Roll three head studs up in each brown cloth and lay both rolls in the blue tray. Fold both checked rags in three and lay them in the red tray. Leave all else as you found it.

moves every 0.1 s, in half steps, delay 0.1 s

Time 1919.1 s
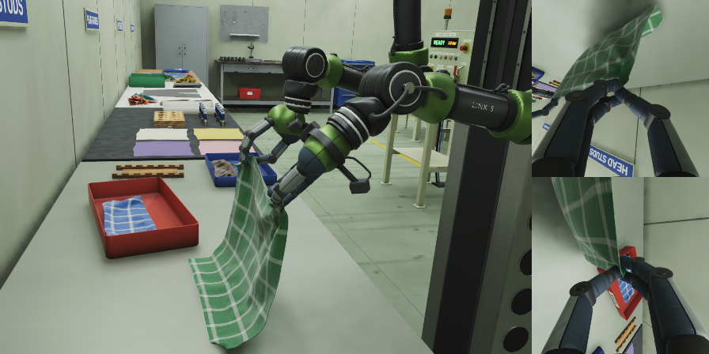C517 R492565493430568478433427486000t500497645i512506647m488505647e591525551 L507562424447576537453510412000t500501645i512492647m488498646e630522437

R555542512502500486500 L557544512493496489500
R557544512502500486500 L559546513495496490500
R557546512502500486500 L559548513493498489500
R559546513502500486500 L558548515493498489500
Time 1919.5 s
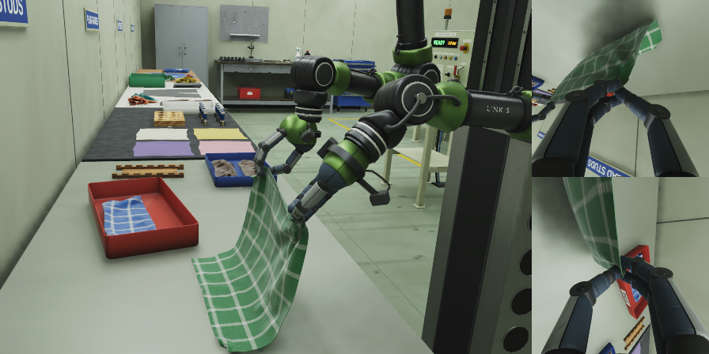C517 R500572495435573479429431485000t500498645i512506647m488505647e593524554 L515569425450580534455510411000t500501645i512492647m488498646e635520436

R559546513502498486500 L558548515493498489500
R559546513504498487500 L557548512495496490500
R557546512504500487500 L559550513494496492500
R557546512503500484500 L559550513492496491500
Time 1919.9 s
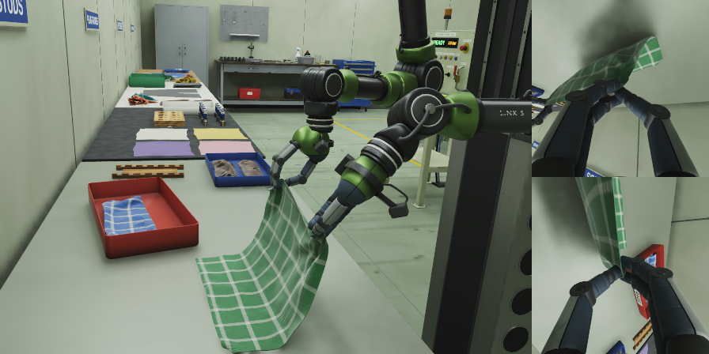C517 R510580497441578480424438483000t500498645i512506647m488505647e597522559 L525577428454584530457509410000t500501645i512492647m488498646e643515432

R557546512504500482500 L559550513492496491500
R557546512504500482500 L557548512493496489500
R555546512504500482500 L555546512495496490500
R553544511504500482500 L553546513495496490500
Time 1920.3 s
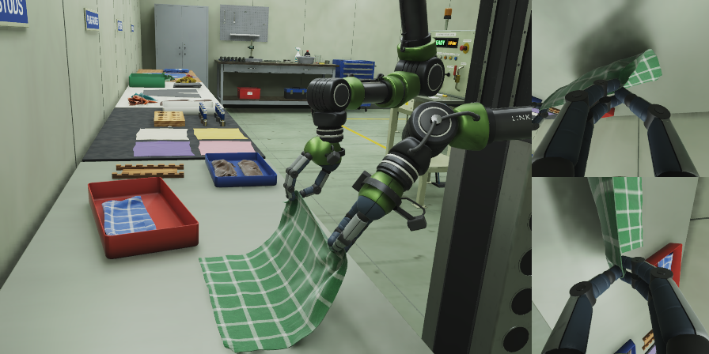C517 R518586499447583481419444482000t500498645i512506647m488505647e598521561 L533584429457587526459508409000t500501645i512492647m488498646e647513427

R549540512503500484500 L551542513495496490500
R547536511503500484500 L547540511495496490500
R543534510502500486500 L543536510495496490500
R541532509502500486500 L541534509494496492500
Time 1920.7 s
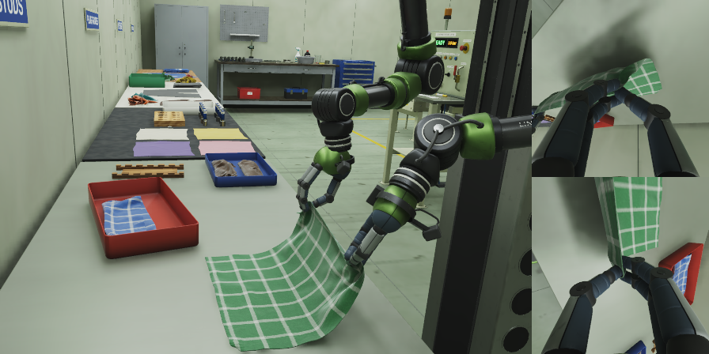C517 R526593500454587483415451481000t500498645i512506647m488505647e599520563 L541591431461589523462507408000t500501645i512492647m488498646e649511419

R537532508502500486500 L539532509494496492500
R535528507502500486500 L535530507494498492500
R530524506502500488500 L529524508494498492500
R522518505501500490500 L522518505
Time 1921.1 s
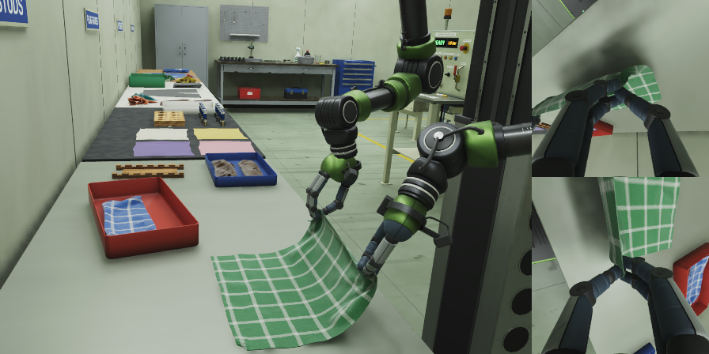C517 R532597501460590484411458481000t500498645i512506647m488505647e599520565 L547596432465592520464506407000t500501645i512492647m488498646e647510409

R513510504 L513510504497498495500
R506504502
hold
hold
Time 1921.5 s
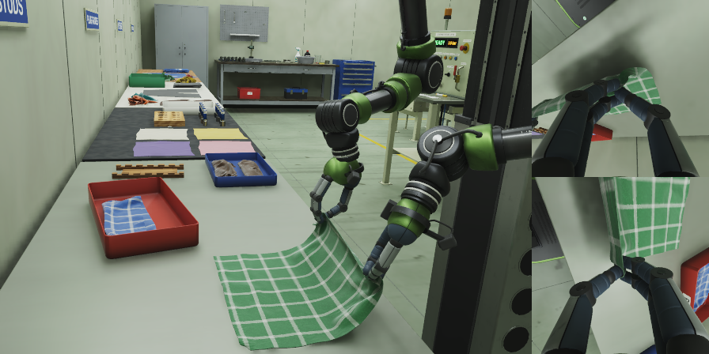C517 R534599502463592485410461481000t500498645i512506647m488505647e599520565 L549598433467593518465506407000t500501645i512492647m488498646e645511404

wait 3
L498502499
R498500499
hold
hold
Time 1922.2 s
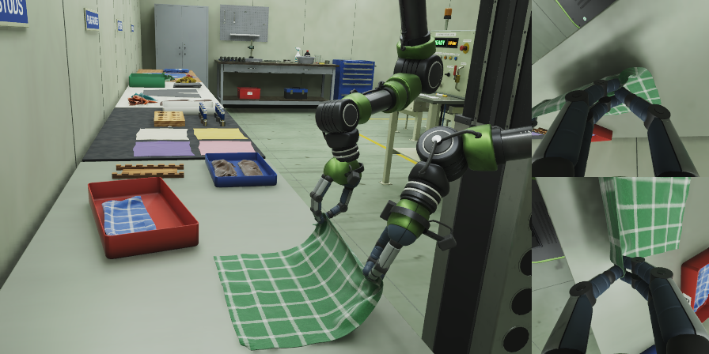C517 R534599502464592485410461481000t500498645i512506647m488505647e599520565 L549598433467593518465506407000t500501645i512492647m488498646e645511405

hold
R497502501 L497502501
R493502502501500498500 L494504500498498499500
R489504503503500497500 L489506501496496499500
R484506503504500495500 L485508499494494498500
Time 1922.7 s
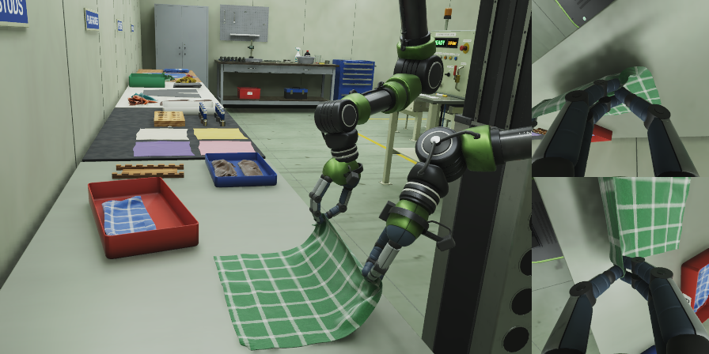C517 R534600502464592485410461481000t500498645i512506647m488505647e599520564 L549598433467593518465506406000t500501645i512492647m488498646e644511405

R480508502504500495500 L482510498493494496500
R477510501504500493500 L478512497493494496500
R473510499504500493500 L473514498494492494500
R469512498503502492500 L472514495494490494500
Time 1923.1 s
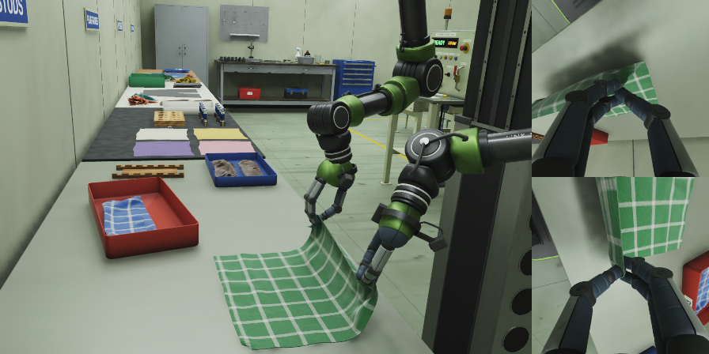C517 R531601502467593487409464480000t500498645i512506647m488505647e597521560 L546600433468594514468503405000t500501645i512492647m488498646e641514406

R466512495503502492500 L466514495496488492500
R465514493503504492500 L465514493496488492500
R463516492503504491500 L462514494497486491500
R461516491501506490500 L461516491497486491500
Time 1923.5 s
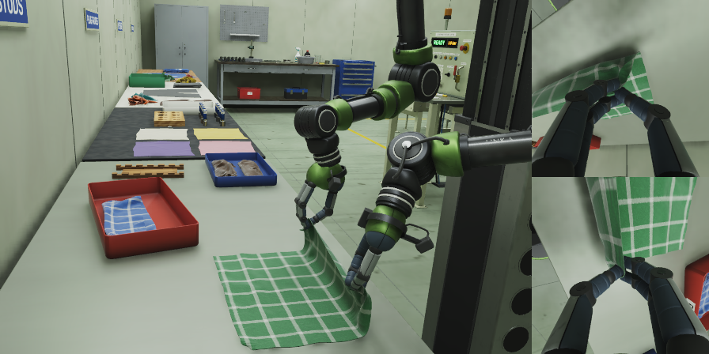C517 R525603501471595489407469481000t500498645i512506647m488505647e592525553 L540603431472596509475502403000t500501645i512492647m488498646e635518412

R461518491501504490500 L461516491497486491500
R461518491501504490500 L461518491497486491500
R461520491501504490500 L462520494499486491500
R462520494502506488500 L462522494499486491500
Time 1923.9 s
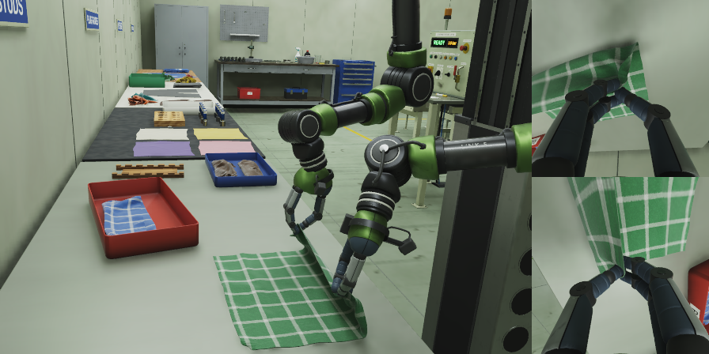C517 R520606500475596490405474482000t500498645i512506647m488505647e588526549 L535605430476597506482502402000t500501645i512492647m488498646e629521417

R465522493502506488500 L465522493499486491500
R468522494502506488500 L468522494499488491500
R472524495502504488500 L473522493499488491500
R476524496502504488500 L477524494499488491500
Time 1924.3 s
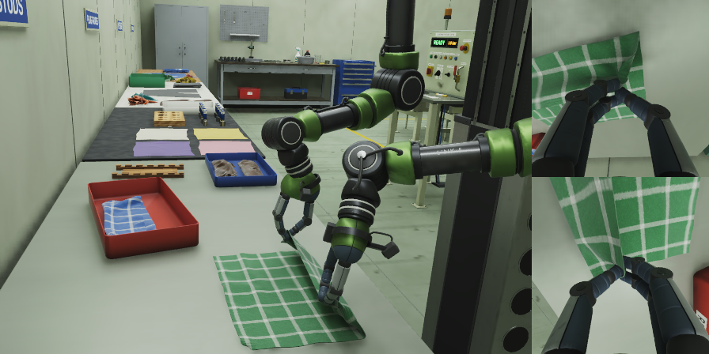C517 R514610499481598492403480485000t500498645i512506647m488505647e580528543 L529609429480598504489502401000t500501645i512492647m488498646e621525421

R478524495502504488500 L478524495499488491500
R482524496502504488500 L482524496499488489500
R486522498502504488500 L488522498499490489500
R492520499502504488500 L490518499499490491500
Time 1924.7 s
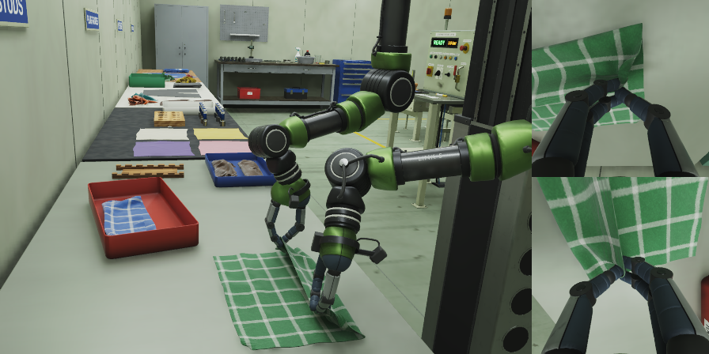C517 R511614498488599494402488487000t500498645i512506647m488505647e572529538 L526613428485599503496502400000t500501645i512492647m488498646e613527424

R494516500502506488500 L496516499499490491500
R498514499501506490500t500522487 L498514499498492493500
R500512500501506492500 L500514500500492494500
R500512500500504494500 L500512500500494494500
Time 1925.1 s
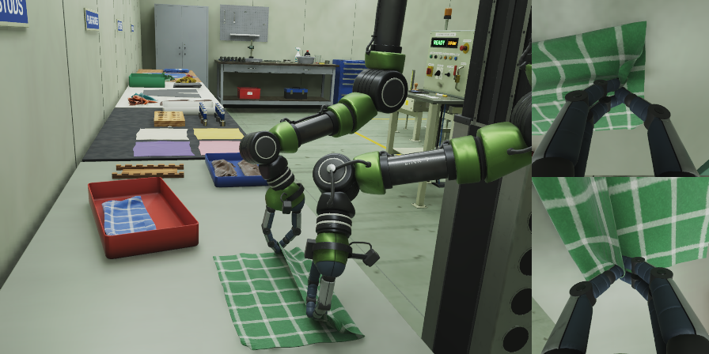C517 R510617498494600495401494490000t500498645i512506647m488505647e567529536 L525616428490599501501502400000t500501645i512492647m488498646e608528426

R499508502499504496500 L500510500500494494500
R499506502499502496500
hold
hold
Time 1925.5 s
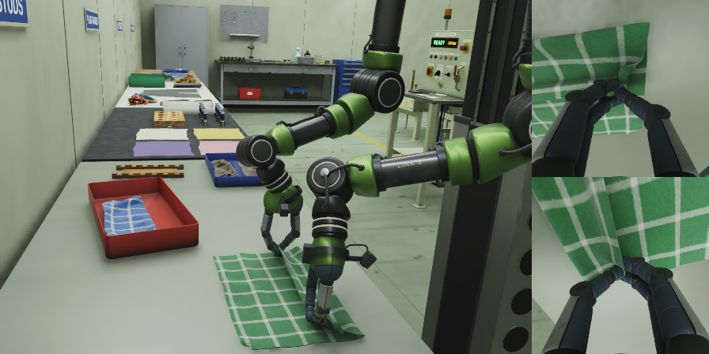C517 R510618498496600495400496491000t500498645i512506647m488505647e566529535 L525617428492600501504502400000t500501645i512492647m488498646e606528426

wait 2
R502500501500502500500t500519489i500484492m500485492 L503500499t500483490i500517492m500511494
R500500500t500504496i500496496m500498497 L503500499501498498500t500498496i500505496m500499498
R498498499t500488499i500511499m500511499 L503502497499498497500t500515500i500492499m500488500
R496498499t500481501i500515500m500512500 L504502495t500521501i500488499m500488500
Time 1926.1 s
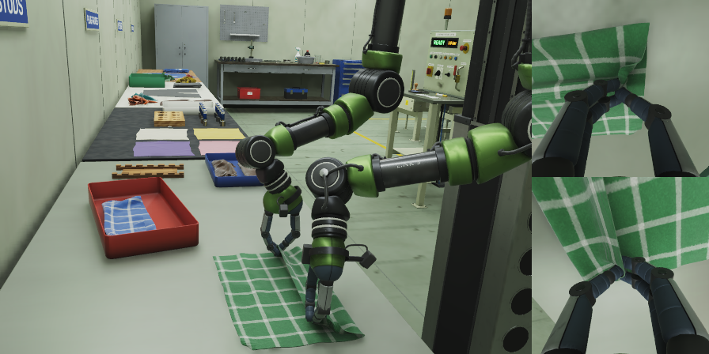C517 R509618498497600495400496492000t500496644i512508646m488507646e565529534 L525617428493600501504502400000t500504643i512491646m488495645e606528426

R497498497t500479501i500516500m500517500 L504502493499500497500t500522502i500486501m500485502
R497498497t500488501i500509500m500511501 L504500493499500497500t500511501i500491501m500489501
R496498499t500496500i500503500m500505500 L505500491499500497500i500496500m500493501
R494498498 L505500491
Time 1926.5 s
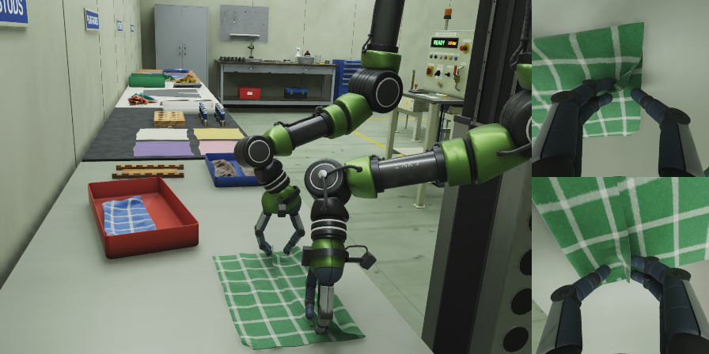C517 R509618497497600495400496492027t500477645i512522646m488522646e565529534 L525618427494600501505501400027t500523645i512478647m488481646e605528427

R492498499 L505500491t500499500
R492498499 L503498491
R490498499 L503498491
R490498499 L504496489
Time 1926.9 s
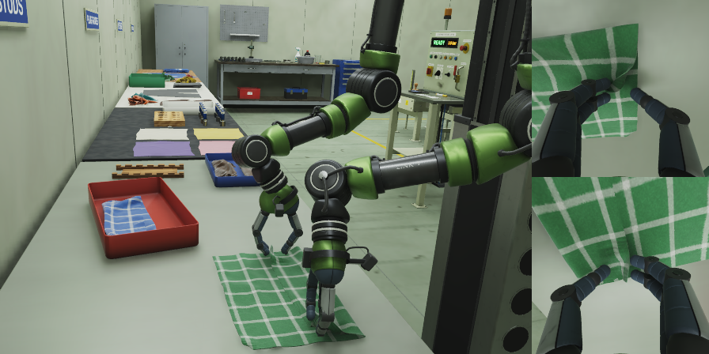C517 R507618497497600495400496492027t500477645i512522646m488521646e563529534 L526618425495600500505501400027t500523645i512478646m488479647e606528427

R490496499 L504496489
R488496498501500503500 L502496486499498502500
R488492498501500504500 L501494484499496504500
R485490499502498507500 L502492482
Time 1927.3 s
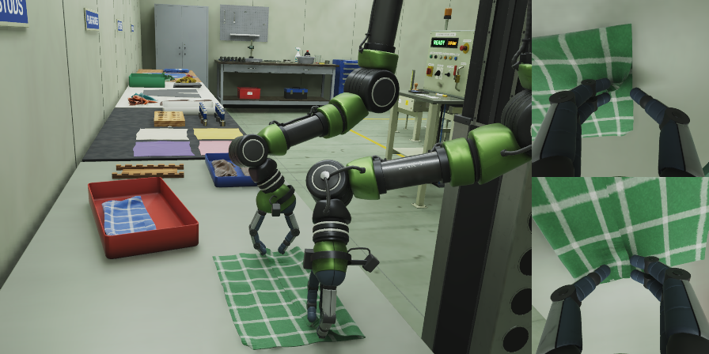C517 R505617497496600495400496492027t500477645i512522646m488521646e562529533 L526617423495600500505500400027t500522645i512478646m488479647e606528427

R484488499502498507500 L502488482499496504500
R484486499502498507500 L502486482499496504500
R484484497501498509500 L501486484500492506500
R487482496501498509500 L501484485500488506500
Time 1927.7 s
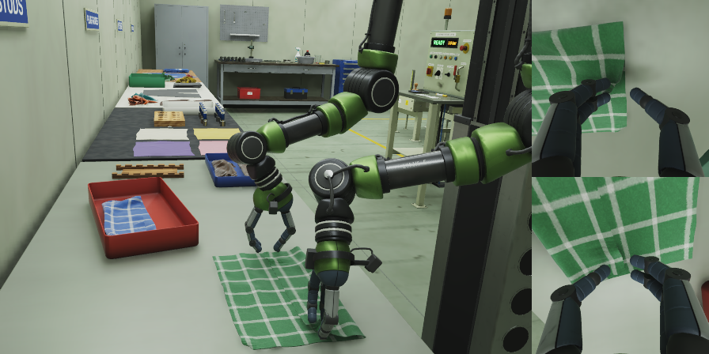C517 R503616497493600496401493491027t500477645i512522646m488521646e562529533 L526616420493600500507500400027t500522645i512478646m488479647e608528427

R487482496501498509500 L500482487501486509500
R487480496501496509500 L499478489501484509500
R486478498499496508500 L497478489501484509500
R488478498499496508500 L495476490501484509500
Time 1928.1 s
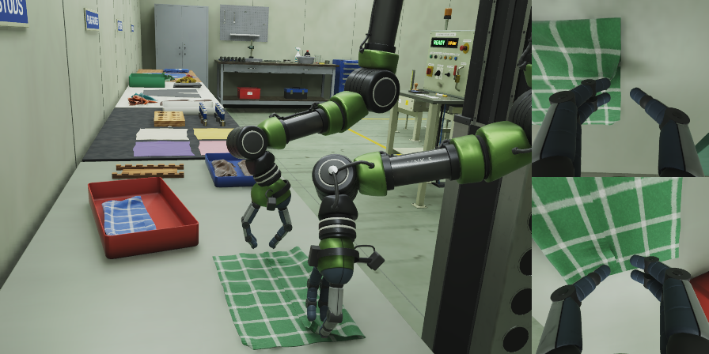C517 R500613496488599496401487489027t500477645i512522646m488521646e563529533 L525613418488599500516501401027t500522645i512478646m488479647e610528427

R487480496499498508500 L496478492501484509500
R489484496501498509500 L495480496501482509500
R489488496502498507500 L494484498504478508500
R489490496501496504500 L492486499504472506500
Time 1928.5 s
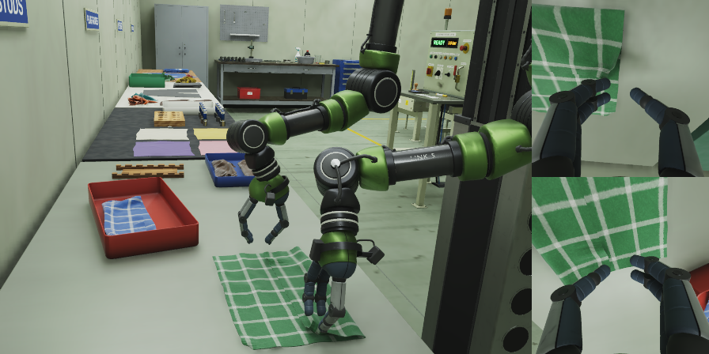C517 R498610495484599496402484488027t500477645i512522646m488521646e563529533 L524610417484599499524503403027t500522645i512478646m488479647e611527428

R488492498 L489488501505466504500
R486492498 L487490502506464502500
R486494498502498501500 L484490503506464502500
R487494496 L484490503506464502500
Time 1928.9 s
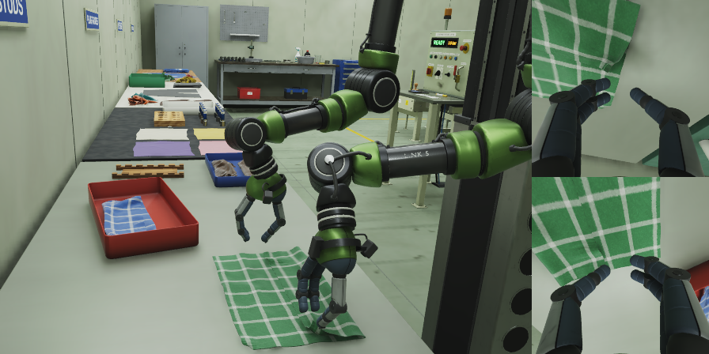C517 R496609495483598496402482487027t500477645i512522646m488521646e562529533 L523608417482598499540506409027t500522645i512478646m488479647e609528428

R489494496501496503500 L484492505506464502500
R491494497 L482492504506464500500
R491494497 L482494504506464500500
R488496498501498503500 L482492504506464500500
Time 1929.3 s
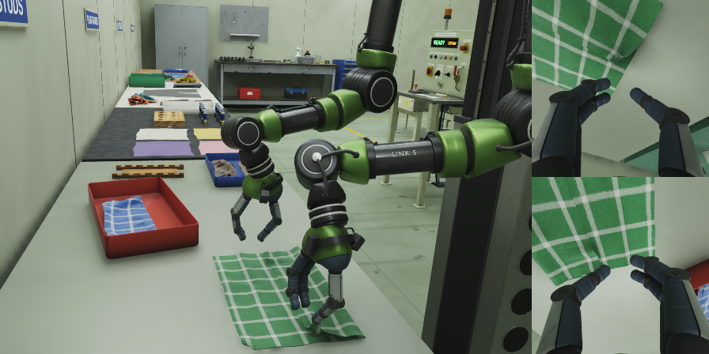C517 R493608494482598496403482485027t500477645i512522646m488521646e561528532 L520607418481598498557509418027t500522645i512478646m488479647e604528429

R488496498502498501500 L482494504506464502500
R488498498502496501500 L481494506506464502500
R491498497 L482496504506464502500
R492498497 L484498505506464502500
